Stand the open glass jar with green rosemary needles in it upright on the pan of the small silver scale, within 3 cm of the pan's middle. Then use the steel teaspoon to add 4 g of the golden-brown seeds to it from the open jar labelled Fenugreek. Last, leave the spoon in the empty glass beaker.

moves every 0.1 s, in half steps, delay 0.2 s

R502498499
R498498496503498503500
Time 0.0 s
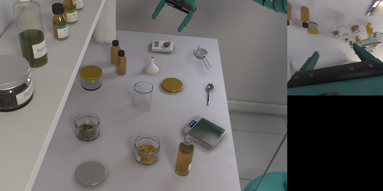C540 R529661547447557437580508440110e614628565

R492498491507494506500
R480498484516490513500
R467500479526484520500
R455500471534478525500
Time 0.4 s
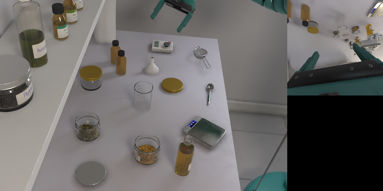C540 R528661546447558437581513443110e613629565

R447500468539476529500
R444500461541474530500
R441500453540472528500
R438498446542472528500
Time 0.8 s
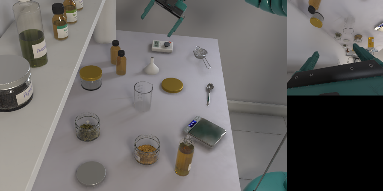C540 R518662540446563444584540464110e607628560

R436498442542472528500
R438500435542470528500
R438500431541470526500
R439500428542470523500
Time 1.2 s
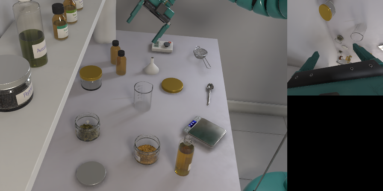C540 R504662528444567452578563498110e596628551

R439502424544470522500
R442502420544470522500
R444500419544468521500
R446498419544468521500
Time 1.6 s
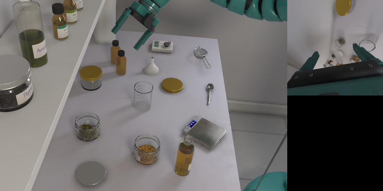C540 R490663513442571460562570535110e584627538

R450498419545468520500
R457502420545468518500
R462502421544468516500
R465500422546468515500
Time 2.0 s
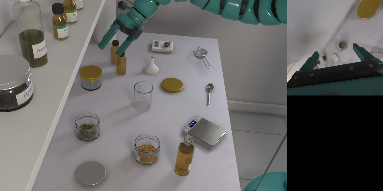C540 R478663496440574469539560569110e573625521

R468496425546468515500
R475498430545466514500
R482500436546466511500
R487500443543468510500
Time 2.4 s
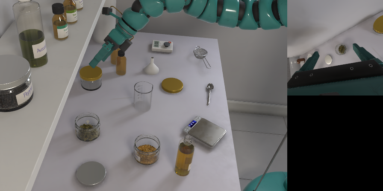C540 R470663479438576479513537592110e566622502

R491500447541472509500
R494500459533478506500
R496498471521484504500
R499496487512492503500
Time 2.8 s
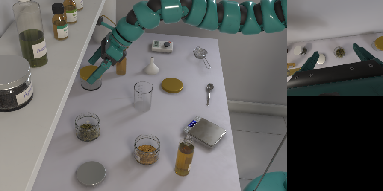C540 R466664467437577487489508599110e562619486

hold
hold
hold
hold
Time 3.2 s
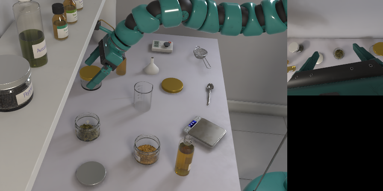C540 R466664464437577490484499599110e562618481

hold
R504496500
hold
R504496500
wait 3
R503504501e497504499
R503518501e497516497
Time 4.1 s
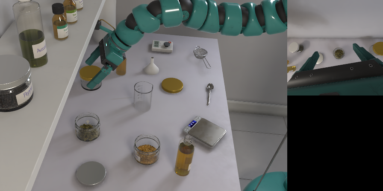C540 R466663465437577490484500599110e562619481

R503532501e497530497
R504542498e498540496
R504548498e498544496
R504544500e497542497
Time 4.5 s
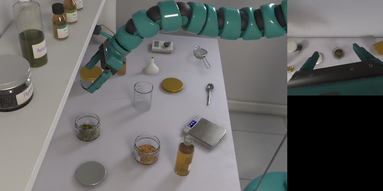C540 R466669465436577490484500599110e562622481

R504538500e497540499
R504534500e497538499
R502536499e495540498
R503540501e497540497
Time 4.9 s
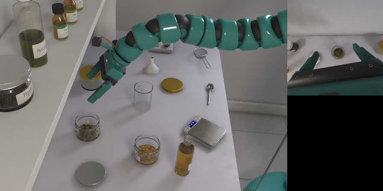C540 R466678464437577490484500599110e562631481

R503542501e497542499
R504538500e497540499
R504534498e497536497
R502536499e497538497
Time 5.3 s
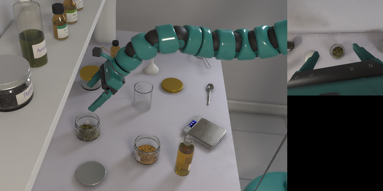C540 R466688465437577490484500599110e562640481

R502538499e497540499
R503532501e497534499
R503530501e497534499
R504526498e497534499
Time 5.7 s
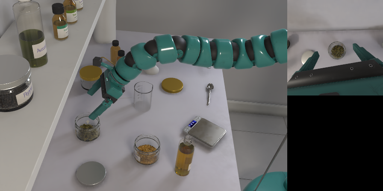C540 R466696465437577490484500599110e562649481

R503516501e497522499
hold
hold
R503496497
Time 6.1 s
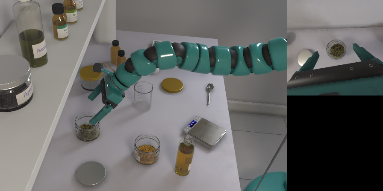C540 R466701465437577490484500599110e562656481

hold
hold
R499508498500498500500
R497522497
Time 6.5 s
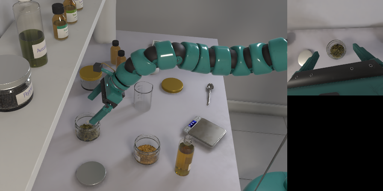C540 R466701465437577490484500599110e562655481

R492542497500498500500
R488554497500498500500
R483558496498498501500
R484558494498498501500
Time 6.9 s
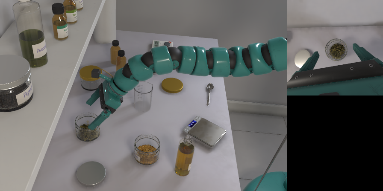C540 R464707464437577489483500598110e561656479

R482548494
R483534496503498501500e458468488
R488518497e464466496
R493508499500498500460e467470505
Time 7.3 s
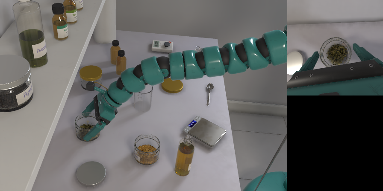C540 R460720463437577487482501598110e555654475

R498500496500500500460e477478503
R502498499500500500460e489488505
R507500501500500500500e495496504
R505498502500500500477e498498505
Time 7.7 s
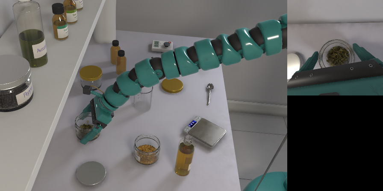C540 R457722462437577488481500598102e549649474

hold
hold
hold
hold
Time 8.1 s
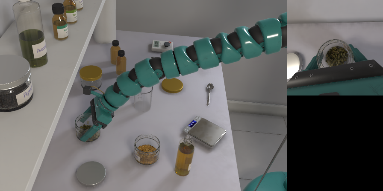C540 R457722462437577488481500598083e549648475

R504494500
R504482500e499486503
R504466500e496468502
R506450499e501458497
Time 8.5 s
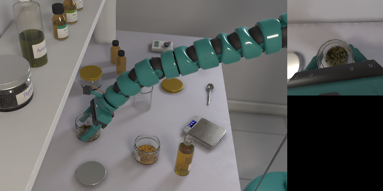C540 R457722462437577488481500598083e549649475

R506444499e503458497
R507446501e501456497
R506454499e498456501
R504454500e496454502
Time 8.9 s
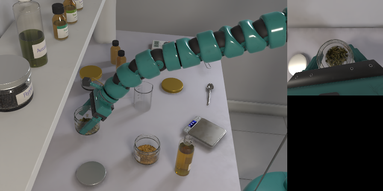C540 R457712462437577487481500598083e549641474

R503456503e495454504
R505458502e495458504
R505456502e497458503
R506454499e496456502
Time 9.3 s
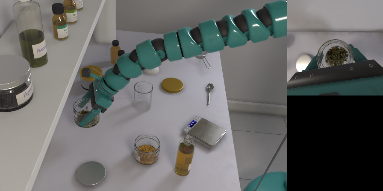C540 R457704462437577488481500598083e549632474

R506460499e495456504
R504470500e491462508
Re492480508
hold
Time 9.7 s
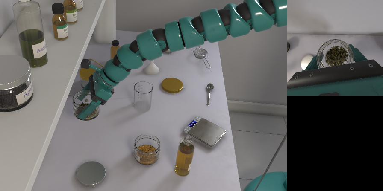C540 R457696462437577488481500598083e549624474

hold
hold
hold
R519498503e510502493
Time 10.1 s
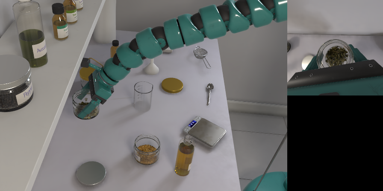C540 R457695462437577488481500598083e549621474

R530498505500498500500e525510487
R543500510500494500500e545530498
R552502510500492500500e553540508
R552500510501492502500e555540516
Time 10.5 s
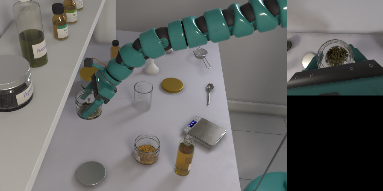C540 R461695462438577486479501598083e552623473

R552502510501492502500e553546532
R556504509502490499500
R555504507500490500500
R557508506499490498500
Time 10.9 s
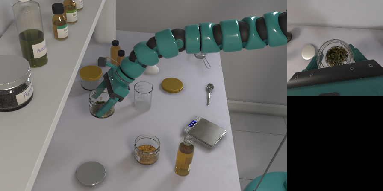C540 R472696465439577483473500596083e564632477

R560508507499490498500
R563508506499490498500
R570510505499490498500
R575510507499490498500
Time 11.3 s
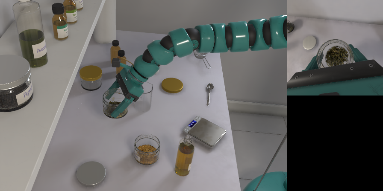C540 R483697466440577479466499594083e575639490

R586512507497488499500
R594516506497488499500
R600518505499488498500e558518569
R604520504499488498500e564532560
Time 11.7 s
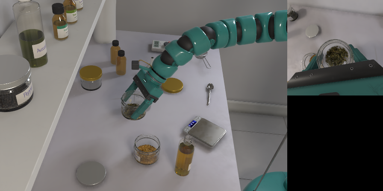C540 R499700467442578475460499592084e585643506

R606518503497486499500e571544550
R608516500497486499500e584552538
R608514498497486499500e585546531
R608516498497486499500e581526533
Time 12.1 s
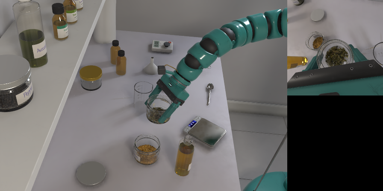C540 R521704467445578470452499587084e599648519

R607518496498484501500
R608520493498484501500e582514528
R606520490496482502500e583520521
R600522490496482502500e576514520
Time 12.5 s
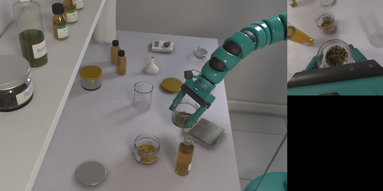C540 R544708466448578464443499582084e617654526

R580524488498484501500
R561528489498488501500
R533528495
R514524498500498500500
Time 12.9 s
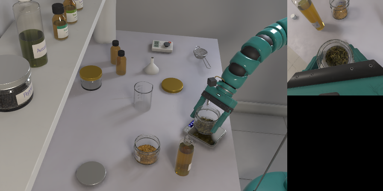C540 R563713464452576457433500575084e633657530

R506514499
R504506498
hold
hold
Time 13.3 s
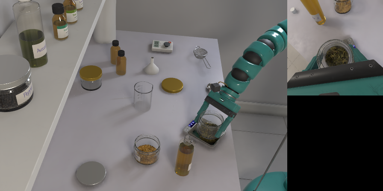C540 R566717464453576456432500573083e636659530

hold
hold
hold
R502500499500500500527
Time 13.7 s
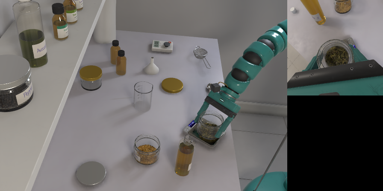C540 R566718464453576456432500573083e636659530

hold
hold
hold
hold
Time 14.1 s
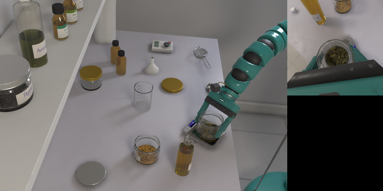C540 R566718464453576456432500573083e636659530

hold
hold
hold
R504492500
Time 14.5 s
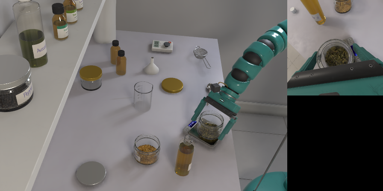C540 R566718464453576456432500573110e636659530

R505480502
R507462506
R511442511e519474509
R509434511498506496500e527486497
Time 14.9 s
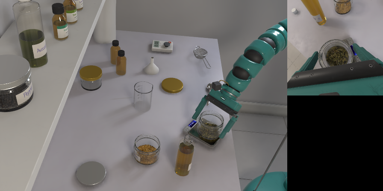C540 R567715464453576456432500573110e636658531

R499438509496516491500e513496486
R483450507494528485500e488498481
R467468505493538479500e464508472
R457480501492546475500e451522456
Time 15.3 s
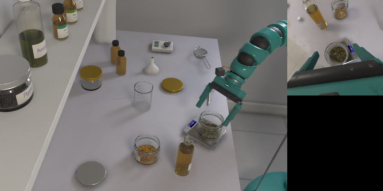C540 R567702466452578459438504579110e640654530

R454486498492550475500e444524445
R449484498492552477500
R443484498493554479500
R441484499493554479500
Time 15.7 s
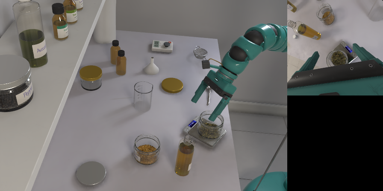C540 R558698467454584470470517594110e631658522

R441484499492554482500
R447486499494556485500
R452484499496556486500
R456484499495554489500
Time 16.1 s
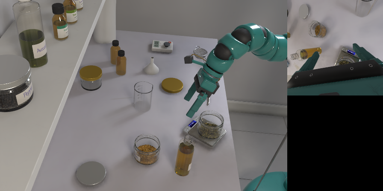C540 R546695467458589482512525596110e617659509

R461486499496552491500
R472488501497542493500
R483490501498528496500
R489492500499516498500
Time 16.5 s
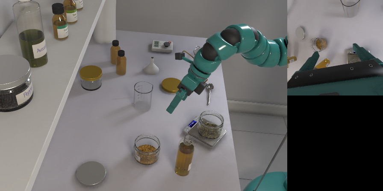C540 R536693467461592495549525583110e605657497

hold
hold
hold
hold
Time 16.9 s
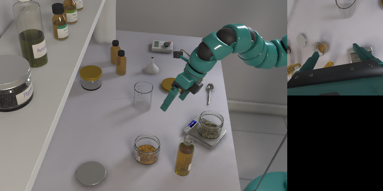C540 R534692467462593498558525578110e601655492

hold
R502500499
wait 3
R499498498498508501500
R496500495494516501500e497500497
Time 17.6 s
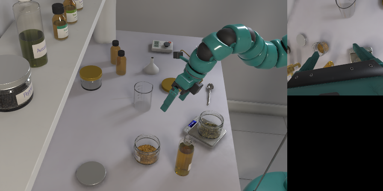C540 R534692467462593498558525578110e602656493

R492502492487528499500
R489502489480538498500
R484502483475546498500
R481502480473552498500
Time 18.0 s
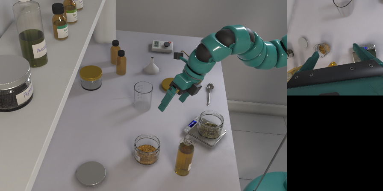C540 R533693467462593498566528569110e601656491

R479502476473554498500
R479504476473552498500
R480506474473552498500
R481506471474552496500
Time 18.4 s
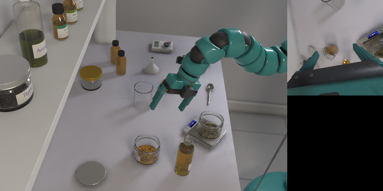C540 R528694463463593494587537534110e599657483

R480506469474552496500
R480506469474552496500
R482506468474552496500
R481504467472552495500
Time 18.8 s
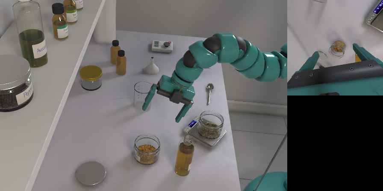C540 R523696456463592491593536491110e597656474

R484504468472552495500
R489506468473552494500
R492506471475552491500
R493504473475552491500
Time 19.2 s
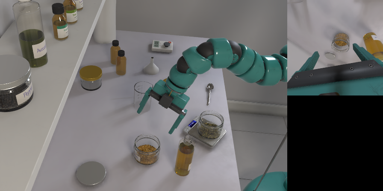C540 R519698449463592486583526450110e595654466

R494504476475548493500
R496502480478544494500
R498500486482532494500
R498498490488520497500
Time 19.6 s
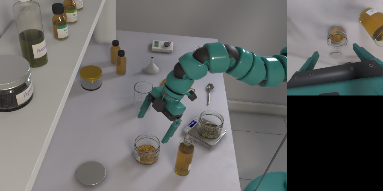C540 R517700443463592483559509420110e594651461

hold
hold
hold
R504510498
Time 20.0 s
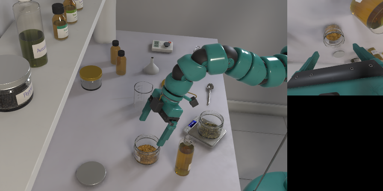C540 R516700441463591481544499410110e594650459

R501524497
R498544496502500499500
R497558497501500497500
R496564495
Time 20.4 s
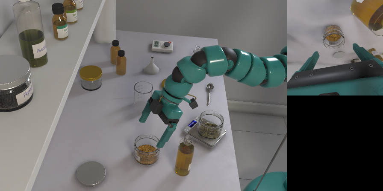C540 R516703441463591481545500410110e594651460

R496564495500500500500
R493552494500500500500
R491540495
R494528496
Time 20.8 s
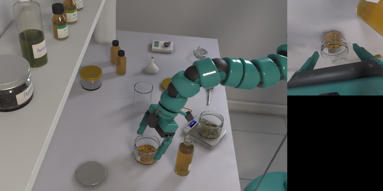C540 R514717440465592482545500410110e592655462

R497516499500500500460
R499506498501500502460
R500502500501500502460
R502500499498500501463
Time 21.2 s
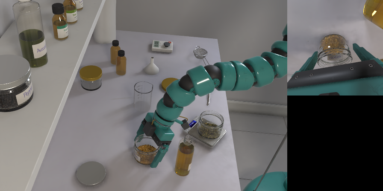C540 R512724439466592482544500410110e588656464

R502498499
R502498499500500500500
hold
hold
